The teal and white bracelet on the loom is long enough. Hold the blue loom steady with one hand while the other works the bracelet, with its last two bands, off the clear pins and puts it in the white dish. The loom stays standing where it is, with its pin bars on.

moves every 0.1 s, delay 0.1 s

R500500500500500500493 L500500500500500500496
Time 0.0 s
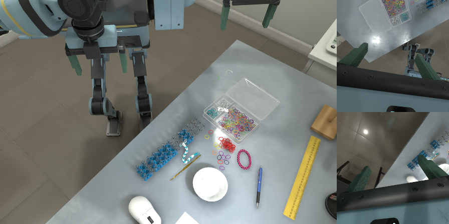C556 R455630370500600499600500509110e384601386 L553619401500600501400500491110e557585475

R503504498502503499500 L498504496500499500500
R508509494504507497485 L494509491499497501491
R515516488507512495500 L489517483499495502500
R521522484509517493485 L485525475499493503489e508507481
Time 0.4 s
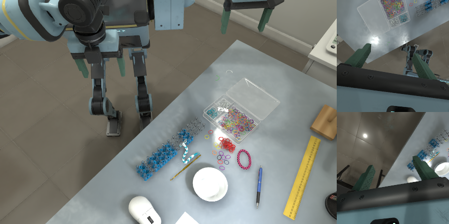C556 R458633367505600505600495498089e386604384 L551622397499600500401499486097e557585473

R524526482511519492500 L482531470498491504500e511510476
R526527480512520491485 L481534467498489505489e511511474
R526527481512521491500 L479534466498489505500e506507472
R525527481511521491485 L478535466497489505490e505509471
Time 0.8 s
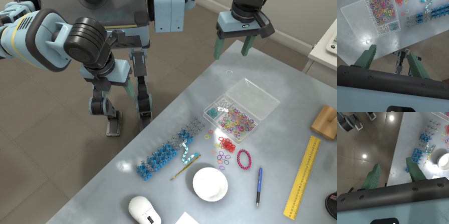C556 R469645359521596519594486467060e391614380 L542637384493600497404493472075e561589461

R525527481511521491500 L478535466497490505500e504510470
R525527481511520491485 L478535465497490505489e499506470
R525526481512520491500 L479534465497489504500e499508468
R525526481512521491485 L478534465497489504490e499511467
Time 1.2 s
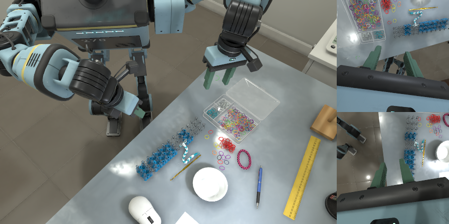C556 R479657351540588526577484438031e395625378 L533652369488599492410486458054e561592448

R526527481511521491500 L479535465497489505500e499515466
R526527481511521491491 L479535465498489505490e497515466
R525526483511520492500 L479534466498489505500e497517467
R525525486511519492495 L480533467497490504495e496517469
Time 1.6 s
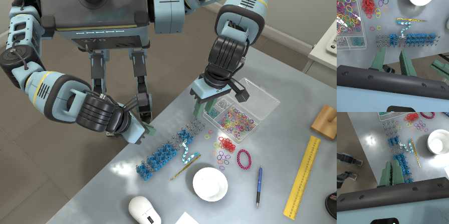C556 R490668343558577526552489415005e399636377 L523667354483598487420479444034e559598433

R525525492510519492500 L483532474497491504500e497518474
R525524497510518492500 L487530481497492504500e501519481
R520520499508515494500 L491526488498494503500e501515487
R516514501506510495500 L494519493499495502500
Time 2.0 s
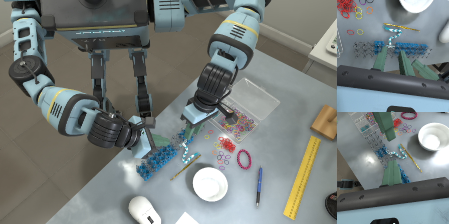C556 R500678340571568520530497405000e400644377 L518679346480597483427474437029e559604425

R509508501503506497500 L497511496499497501500
L498504499499499500497
hold
R500500500 L500500500
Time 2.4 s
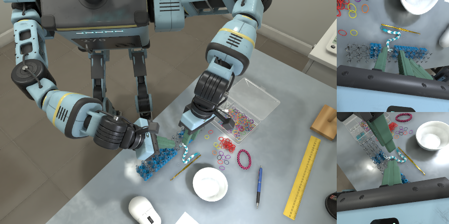C556 R503680340574564517523500403000e400648377 L516683345480596481430472434026e558606422

hold
hold
R500501500 L500501500
R503506501 L500507498
R505512501 L500514497
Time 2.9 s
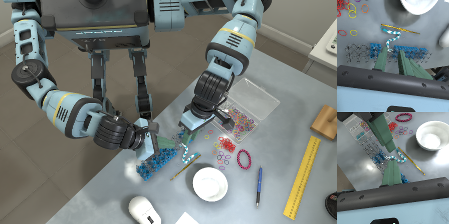C556 R503681341574564517523500403000e401648377 L517684345480596481430472435026e558607422

R505515501 L501518497
R504513501 L500518498
R503511501 L500517499
R501509500 L500516499
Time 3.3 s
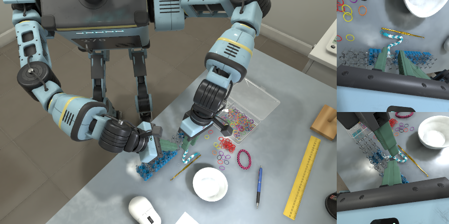C556 R505687341574564517523500403000e403651378 L517692344480596481430473435026e558609419

R500508500 L500515499
R499507500 L500513500e504511497
R499505500 L500511500e504510498
L501509500e504509499
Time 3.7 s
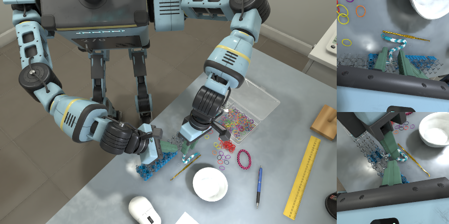C556 R505689341575564517523500403000e403653378 L517698344480596481430473435026e559613418

L500505499500499500500
hold
hold
L500500500500500500493
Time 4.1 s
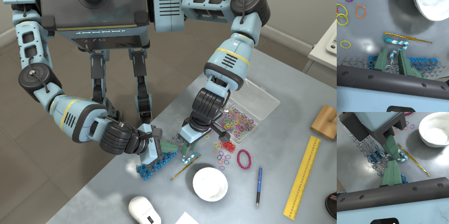C556 R505689341575564517523499403000e403653378 L517699344480596481430473434026e559614417

hold
L500500500500500500493
hold
L501501499500500500496
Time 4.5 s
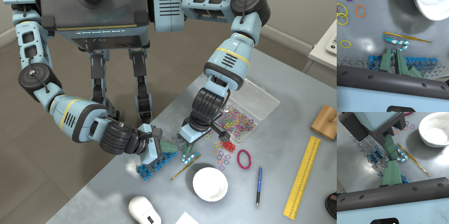C556 R505689341575564517523499403000e403653378 L516699344480596481430472434011e559614417

hold
L500500500500500500497
L500500500
hold
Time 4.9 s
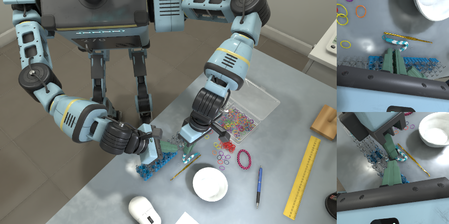C556 R505689341575564517523499403000e402653378 L517699344480596481430472434005e559614417

hold
hold
R500508500 L499491501
R500510500 L498482502
L498478502
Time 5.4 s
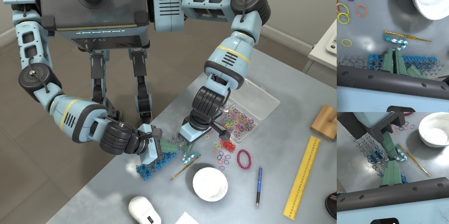C556 R505689341575563517523499403000e403653378 L516695344480596481430472434005e559613419

R500511500 L499479502
L499480502
L499483502
L500486501
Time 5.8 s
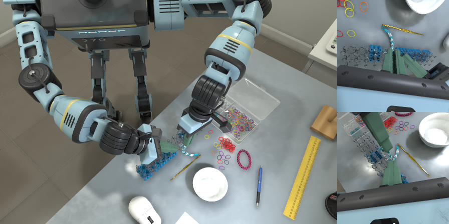C556 R505689341576563517523499403000e402653378 L516687345480596481430472434005e559609421

L500488500
R500510500 L501488500
L501488500
L501488500
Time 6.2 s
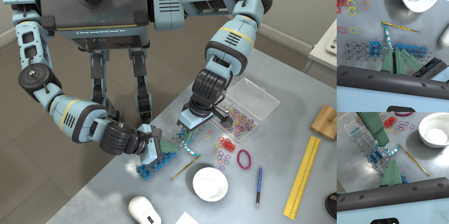C556 R505689341576563517523499403000e402653378 L516682346480596481430473434005e560608423

L501487500
L501486500
L501486500
L501486500
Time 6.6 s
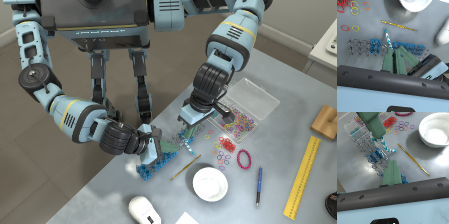C556 R505689341576563517523499403000e402653378 L516677346480596481430473434005e560606424

L502486501
L502488501
L502490501
L502492501
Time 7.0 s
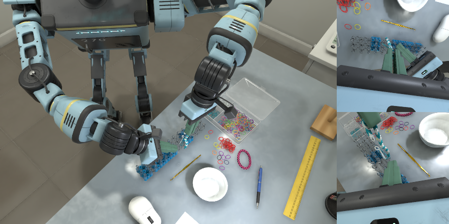C556 R505689341576563517523499403000e402653378 L516672347480596481430472434005e560605426

L504494502
L506499504
L509504506
L511508508
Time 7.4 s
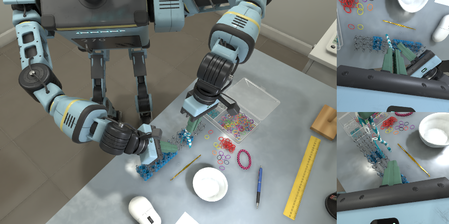C556 R505689341576563517523499403000e402653378 L518671348480596480430472434005e562605428

L513512509
L512517508
L512517508
L512515508
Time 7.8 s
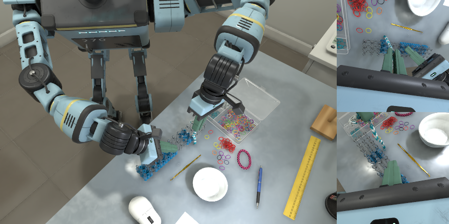C556 R505689341576563517523499403000e403653378 L524677352480596481430472434005e566608432

L511511507
L506507504
L502503500
hold
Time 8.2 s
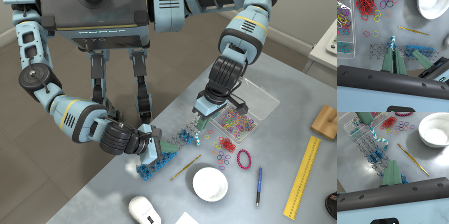C556 R505689341576563517523499403000e403653378 L526680354480596481430472434005e568610434

hold
hold
hold
hold
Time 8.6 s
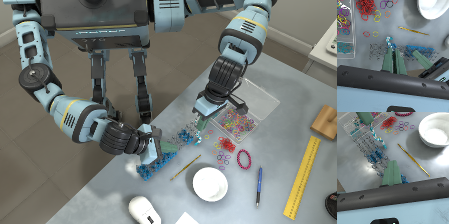C556 R505689341576563517523499403000e403653378 L526680354480596481430472434005e568610434

L501502498
hold
hold
hold
L501494495499500500500
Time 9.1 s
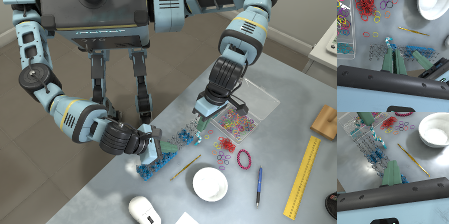C556 R505689341576563517523499403000e403653378 L527681354480596481430472434005e568610434

L502486489498500500500
L503478483497500499500
L504474478496499499500
L504474473496499499500
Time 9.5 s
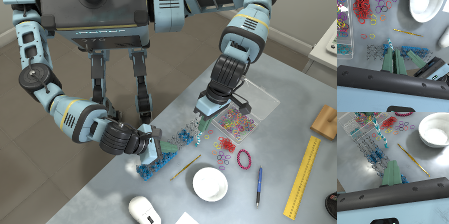C556 R505689341576563517523499403000e403653378 L527675350481596478430471435005e566609433

L505477469496498499500
L505485464495498499500
L506493460495499500500
L507499458495499500500
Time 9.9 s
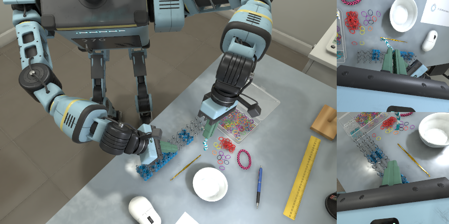C556 R505689341576563517523499403000e403653378 L529665335483594471431467435005e559606424

L507501457495498499500
L506503459495498499500
L505505463495499499500e489518477
L505512475
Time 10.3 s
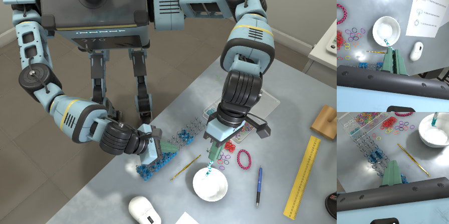C556 R505689341576563517523499403000e403653378 L531665320484592465432464436005e553609415

L504518487
L501518494
L500515498
L500509500
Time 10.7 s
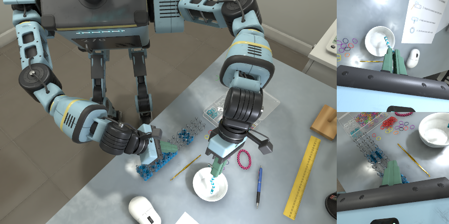C556 R505689341576563517523499403000e402653378 L532670312485591462432463437005e552615410

L501503499
L501501499
hold
hold
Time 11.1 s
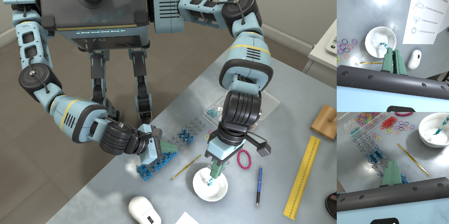C556 R505689341576563517523499403000e402653378 L532673313485591462432463437005e552615409

hold
hold
hold
hold
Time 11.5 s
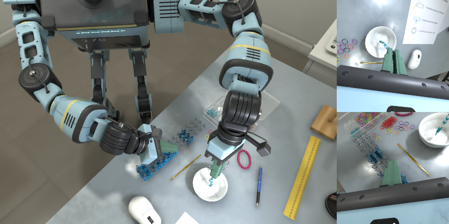C556 R505689341576563517523499403000e402653378 L532672313485591462432463437005e552615410

hold
hold
hold
hold
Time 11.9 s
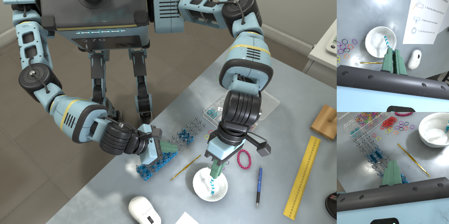C556 R505689341576563517523499403000e402653378 L532672313485591462432463437005e552615410

hold
hold
hold
hold
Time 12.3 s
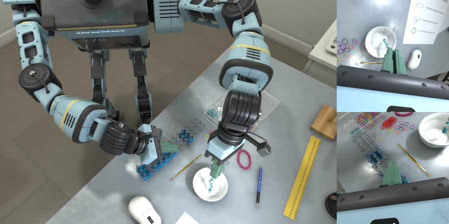C556 R505689341576563517523499403000e403653378 L532672313485591462432463437005e552615410

hold
hold
hold
hold
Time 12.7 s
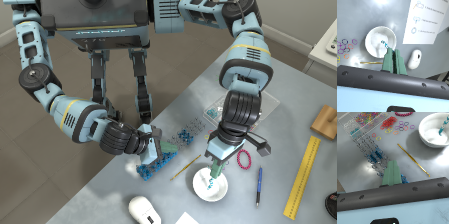C556 R505689341576563517523499403000e403653378 L532672313485591462432463437005e552615410

hold
hold
hold
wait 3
R499506500 L502510497
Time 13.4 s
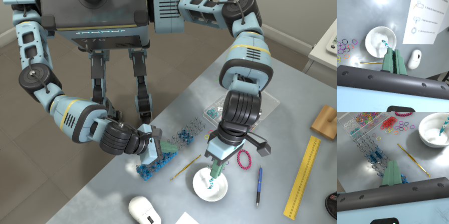C556 R505689341576563517523499403000e403653378 L532672313485591462432463437005e552615410

R499503500 L504518495
R500502500 L503523496
L500523498
L498524501
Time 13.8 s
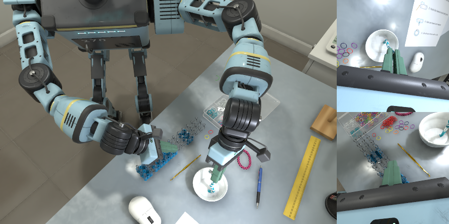C556 R505689341575564517523500403000e403653378 L533680311485591463432463437005e552619408

L498524502
L498523502
L499521501
L501518499
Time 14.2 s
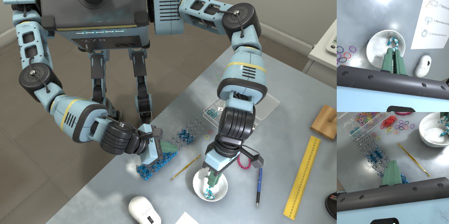C556 R505689341575564517523500403000e403653378 L533690312485591462432463437005e553623407

L502517499
L502515498
L502513498
L501508498
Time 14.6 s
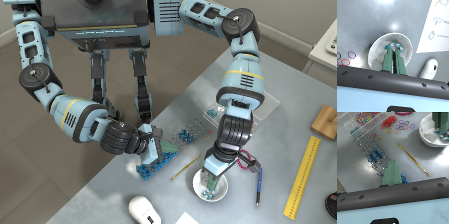C556 R505689341575564517523500403000e403653378 L533697312485591463432463437005e553626406

hold
hold
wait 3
L499500501
hold
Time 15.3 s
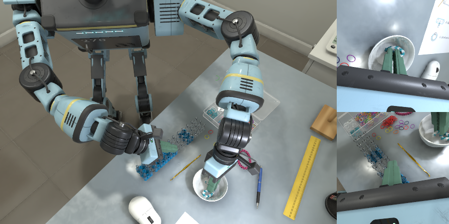C556 R505689341575564517523500403000e403653378 L533698311485591462432463437005e553626406

hold
hold
L500500500500499500515
hold
hold
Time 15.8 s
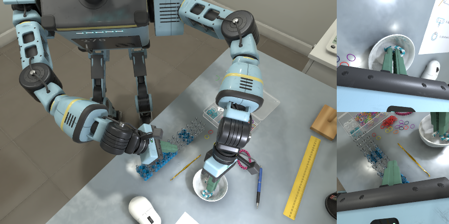C556 R505689341575564517523500403000e403653378 L533698312485591462432463437011e553626406

L501502500500500500500
R499497500500500500510 L501496501
R498489499 L502486503
R496480498500500500523 L502475505
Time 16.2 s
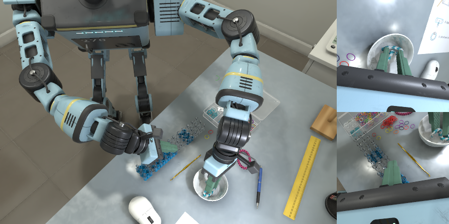C556 R505688341575564517523500403009e402652378 L533696312485591462432463437020e553624407

R494474499 L502469507500500500503
R488472498501500500519 L502465512500500500508
R481471495 L503461518
R480474495500500500513 L503464520
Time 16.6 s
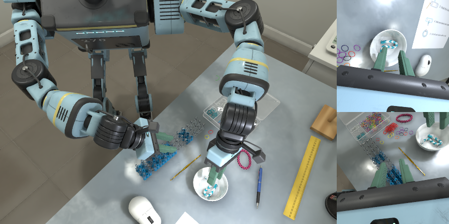C556 R501677340575564518523500403042e397646376 L534682316485591462432462437028e557617413

R484480497 L503472517
R490489498 L502484511
L501494504
L501499501500501500503
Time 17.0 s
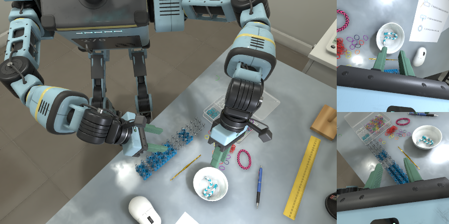C556 R495670339575564517523500403050e392643375 L535672322485591462432462437028e559613419

hold
R500500500 L500500500
hold
hold
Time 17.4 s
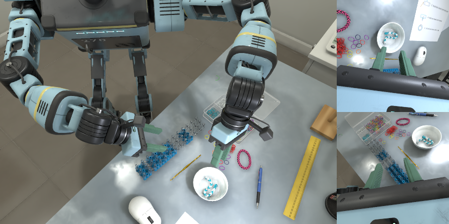C556 R495670339575564517523500403050e392643375 L536672322485591462432462437031e559613419

hold
hold
hold
hold
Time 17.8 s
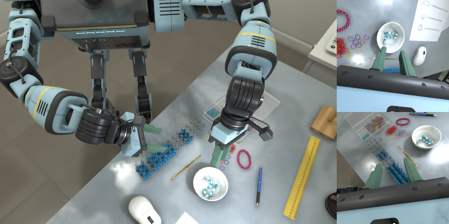C556 R495670339575564517523500403050e392643375 L535672322485591462432462437031e559613419

hold
hold
hold
hold
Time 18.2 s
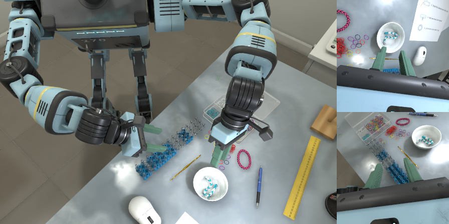C556 R495670339575564517523500403050e392643375 L535672322485591462432462437031e559613419

done
